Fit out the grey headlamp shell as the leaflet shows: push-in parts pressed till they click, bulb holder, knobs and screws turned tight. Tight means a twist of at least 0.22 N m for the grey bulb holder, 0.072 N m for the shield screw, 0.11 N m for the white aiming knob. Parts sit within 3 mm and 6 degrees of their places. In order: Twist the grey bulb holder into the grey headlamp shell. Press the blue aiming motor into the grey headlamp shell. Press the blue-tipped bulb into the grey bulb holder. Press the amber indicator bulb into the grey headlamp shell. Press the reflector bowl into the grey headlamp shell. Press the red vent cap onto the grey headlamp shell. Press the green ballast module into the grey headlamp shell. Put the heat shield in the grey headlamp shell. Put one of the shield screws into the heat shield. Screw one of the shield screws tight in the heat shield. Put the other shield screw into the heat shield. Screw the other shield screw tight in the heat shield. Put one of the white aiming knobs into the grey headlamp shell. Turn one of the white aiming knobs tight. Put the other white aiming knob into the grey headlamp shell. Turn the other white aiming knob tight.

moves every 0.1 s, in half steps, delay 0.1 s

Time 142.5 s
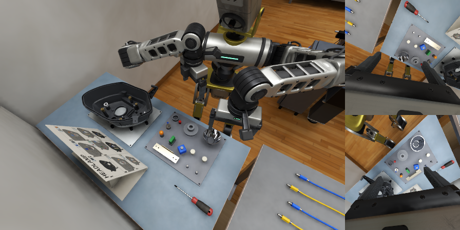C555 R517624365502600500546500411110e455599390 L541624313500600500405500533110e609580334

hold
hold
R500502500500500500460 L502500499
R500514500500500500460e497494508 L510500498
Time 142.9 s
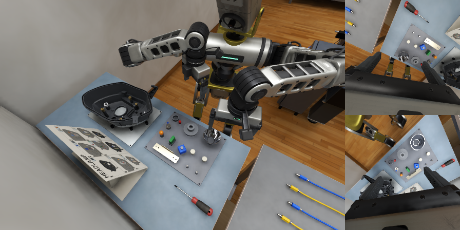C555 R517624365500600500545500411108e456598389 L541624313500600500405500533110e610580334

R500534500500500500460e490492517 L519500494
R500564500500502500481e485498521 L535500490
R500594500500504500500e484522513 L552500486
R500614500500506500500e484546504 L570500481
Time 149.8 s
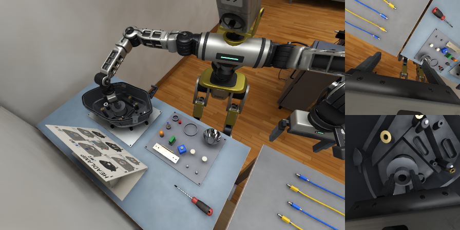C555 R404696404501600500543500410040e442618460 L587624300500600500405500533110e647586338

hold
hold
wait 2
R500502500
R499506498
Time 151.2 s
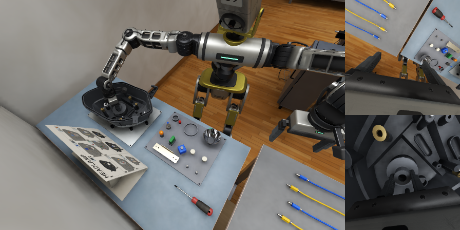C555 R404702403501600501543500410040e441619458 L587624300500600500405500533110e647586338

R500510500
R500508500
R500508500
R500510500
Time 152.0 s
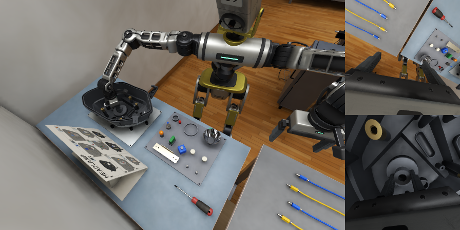C555 R404705403500600500543500410040e441619457 L587624300500600500405500533110e647586338

R500502500500596500500
R500502500500612500500
R500502500500614500500
R500502500501614502500
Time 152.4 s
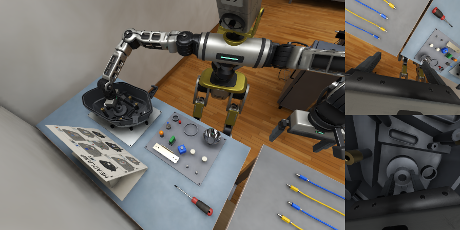C555 R404705403501600500466500406040e441619457 L587624300500600500405500533110e647586338

R500502500501614502500
R500502500501614502500
R499502498501614502500
R499502498503614501500
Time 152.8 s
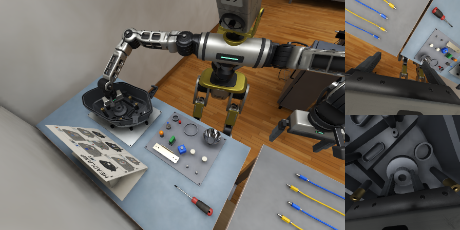C555 R404705403501600499406500465040e441619457 L587624300500600500405500533110e647586338

R499502498503614501500
R499502498501614502500
R499502498501614502500
R499502498503614501500
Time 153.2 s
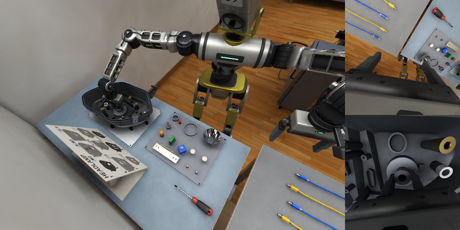C555 R404705403500600499413500549040e441619457 L587624300500600500405500533110e647586338

R497502499503614501500
R498502501503614501500
R498502501503614501500
R498502501503616501500
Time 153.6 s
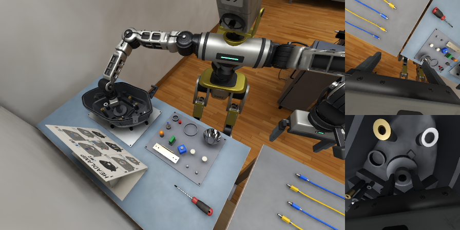C555 R404705403500600499481501598040e441619457 L587624300500600500405500533110e647586338

R498502501503616501500
R499502503503614501500
R499502503502614499500
R499500503502614499500
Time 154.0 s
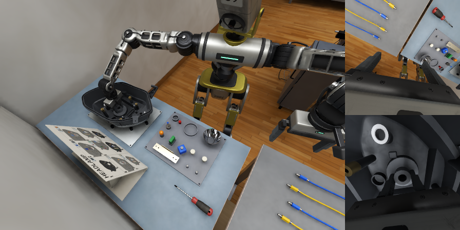C555 R404705403499600499563501578040e441619457 L587624300500600500405500533110e647586338

R499500503502614499500
R499500503502614499500
R499500503502610499500
R501500502502590499500
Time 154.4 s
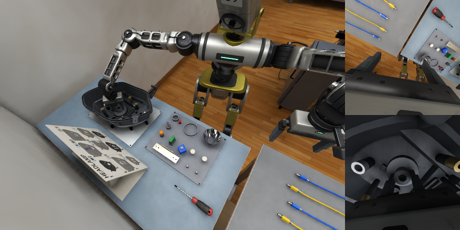C555 R404706403499600500600501504040e441619457 L587624300500600500405500533110e647586338

R501500502502562499500
R501500502502532499500
R501500502501510497510
R501500502501502497508
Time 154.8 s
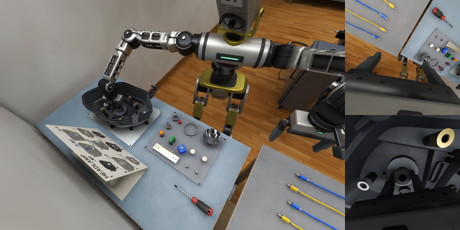C555 R404706403500600500597500474050e441619457 L587624300500600500405500533110e647586338

hold
hold
R501500497500492500500
R499500498500458500500
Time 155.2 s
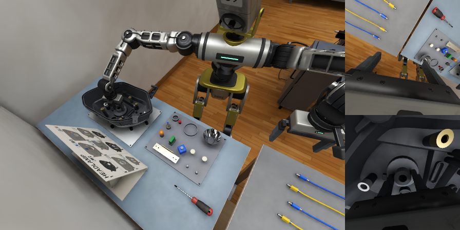C555 R404706403500600500597500476048e441619457 L587624300500600500405500533110e647586338

R500500500500422500500
R500500500500406500500
R500500500500404500500
R500500500500404500500
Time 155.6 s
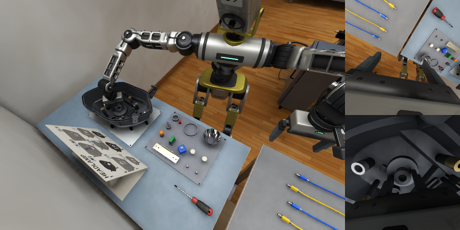C555 R404706403500600501592500540048e440619456 L587624300500600500405500533110e647586338

R500500500500410500500
R500500500500444500500
R500500500500482500460
R500500500500498500460
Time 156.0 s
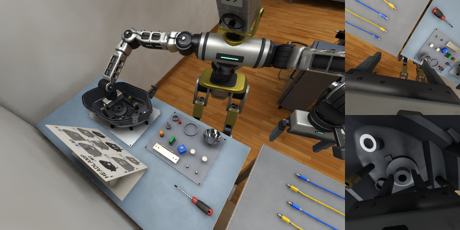C555 R404706403499600501566500575040e441619457 L587624300500600500405500533110e647586338

R500500500500500500490
R500500500500500500490
R500500500500506500490
R500500500500528500500
R500502500500552500500
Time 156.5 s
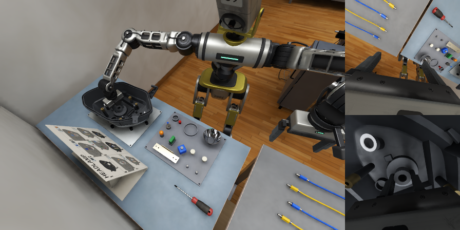C555 R404706403499600501570500572040e441619457 L587624300500600500405500533110e647586338

R500502500500564500500
R500502500500566500500
R500502500500566500500
R500504500500566500500
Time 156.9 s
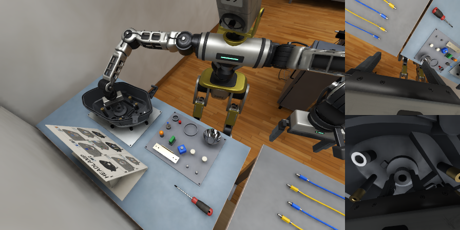C555 R404706403500600501595500532040e440619456 L587624300500600500405500533110e647586338

R500504500500562500500
R500504500500552500500
R500504500500532500500
hold
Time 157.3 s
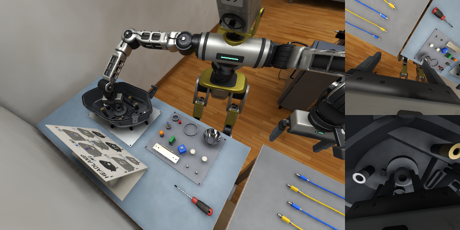C555 R404706403500600500600500493040e440619456 L587624300500600500405500533110e647586338

hold
R500500500500500500500
hold
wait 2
R500500500500500500510
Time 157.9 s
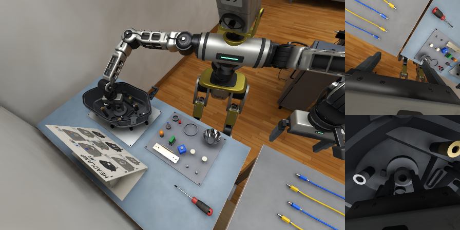C555 R404706403500600500600500491040e440619456 L587624300500600500405500533110e647586338

R500500500500500500508
hold
hold
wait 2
R500492500500502500500
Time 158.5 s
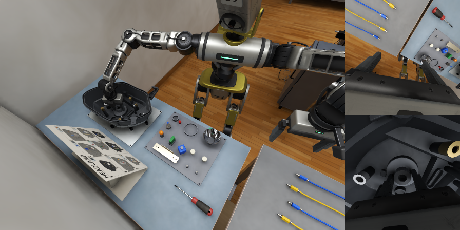C555 R404706403500600500600500491048e440619456 L587624300500600500405500533110e647586338

R500478500
R504452499
R510428494
R530412477500490500500
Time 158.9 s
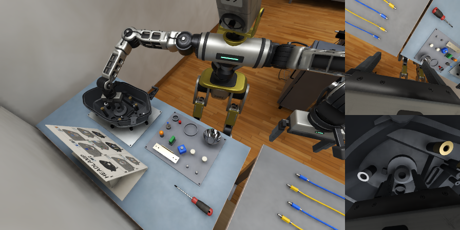C555 R405698403500600500599500490048e442616460 L587624300500600500405500533110e647586338

R551406460500478500500
R572414448500466500500
R581428440502452499500
R590444434502440499500
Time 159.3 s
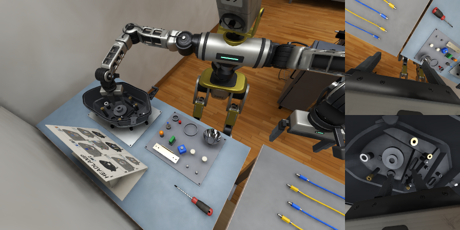C555 R417679394499600500600500510048e442615460 L587624300500600500405500533110e647586338

R597456429499432498508
R600468426499430498500
R600478426502430499500
R601486425500428500500
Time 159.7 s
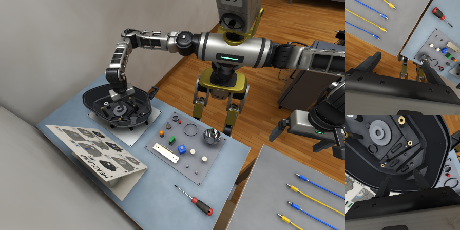C555 R438670378499600500582500557056e438621448 L587624300500600500405500533110e647586338

R601494425499428498500e492526410
R601500425499430498500e499522401
R601506425500430500500
R602514427500430500500
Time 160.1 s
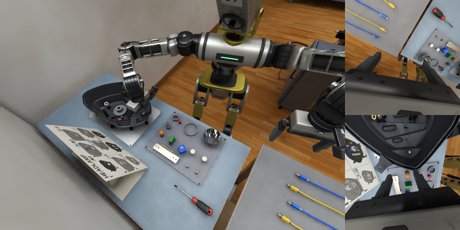C555 R461669362499600500540500592056e438626426 L587624300500600500405500533110e647586338

R602520427499430498500
R600528426499434498500
R598536427500440500500
R594548432500450500500
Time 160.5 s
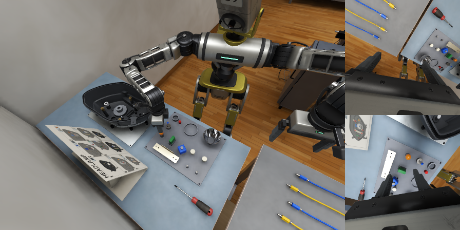C555 R483674345499600500489500599056e447633402 L587624300500600500405500533110e647586338

R587560437499464498500
R569570451499478498500
R547572466497490499500
R523560482
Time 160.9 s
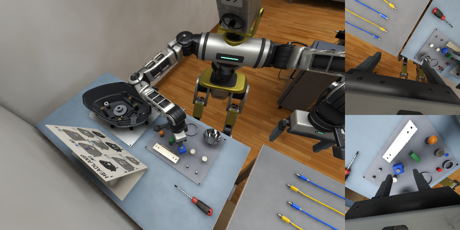C555 R501687333499600501464499593056e457640389 L587624300500600500405500533110e647586338

R506542493
R500526500
R500516500
R500508500
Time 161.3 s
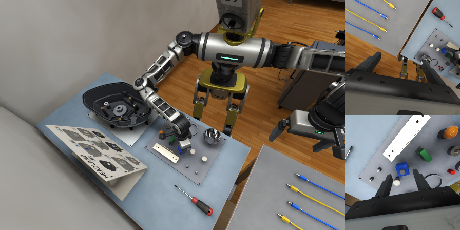C555 R502695331500600500464500593056e459643389 L587624300500600500405500533110e647586338

hold
hold
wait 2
R498514501
R498526501
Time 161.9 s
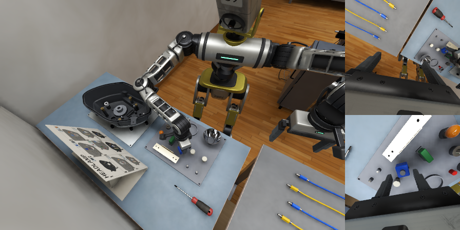C555 R503696331500600499464500593056e459643389 L587624300500600500405500533110e647586338

R500528500
R500522500
R501516502
R500512500500502500500
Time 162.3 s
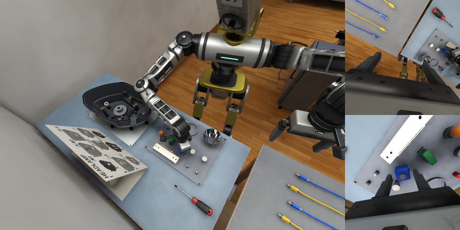C555 R502702331500600500464500593056e459645390 L587624300500600500405500533110e647586338

R500506500
hold
hold
R498500501500500500460
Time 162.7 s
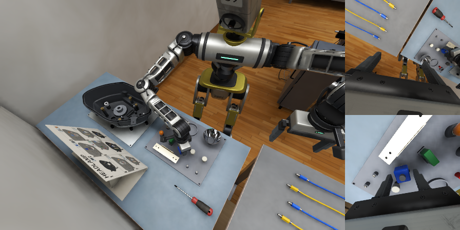C555 R502703332500600500465500594056e459646390 L587624300500600500405500533110e647586338

R500500500500500500460
R500500500500500500462
hold
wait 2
R500490500
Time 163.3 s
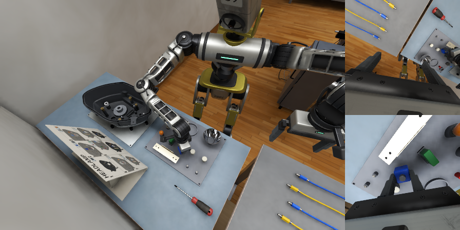C555 R502703332500600500465500594037e459646390 L587624300500600500405500533110e647586338

R500474500
R498452501
R493432503500498500500e486464497
R475410512500496500500
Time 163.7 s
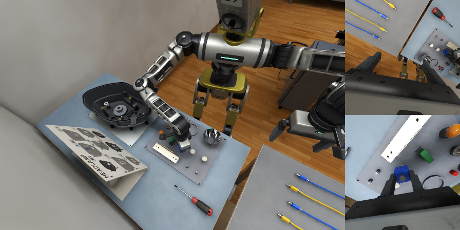C555 R502693332500600499465501594037e457641389 L587624300500600500405500533110e647586338

R457398522502494499500
R437402532502492499500
R423414539501488502500
R413428546500484500500
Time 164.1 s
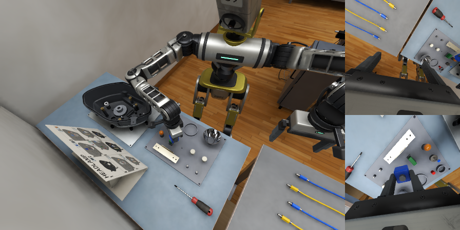C555 R489672338499600499459500591037e449631397 L587624300500600500405499533110e647586338

R406440550502482499500
R400452553502482499500
R396460552500482500500
R393470556500482500500
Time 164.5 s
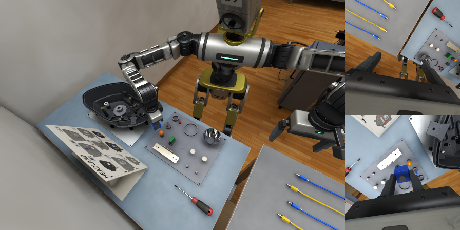C555 R467661350500600499446501584037e440625415 L587624300499600500405499533110e647587338

R393478556501482502500
R391488556503482501500
R391496556500482500500
R391504556500482500500
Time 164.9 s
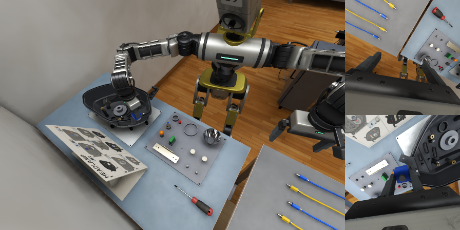C555 R443658362500600500435500576037e437622432 L587624300499600500405499533110e647587338

R391512556501482502500
R393522556501482502500
R397532554500482500500
R400546551500482500500
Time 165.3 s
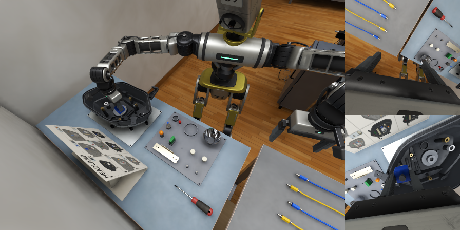C555 R419663375500600500426500567037e438620443 L587624300499600500405499533110e647586338

R405558549498484501500
R416574544499488503500
R431588536501492502500
R453592523
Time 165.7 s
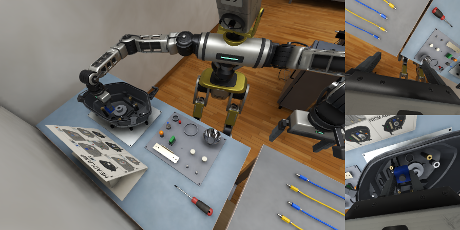C555 R400678385500600500420500560037e438622446 L587623300499600500405499533110e647586338

R476586510
R491564504499498503500
R498542501
R500524500
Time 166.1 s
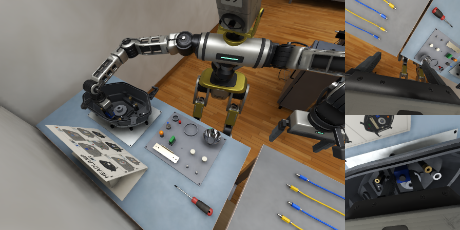C555 R397693386499600500419500559037e438625444 L587624300500600500405500533110e647586338

R501514497
R502506499
hold
R500500500
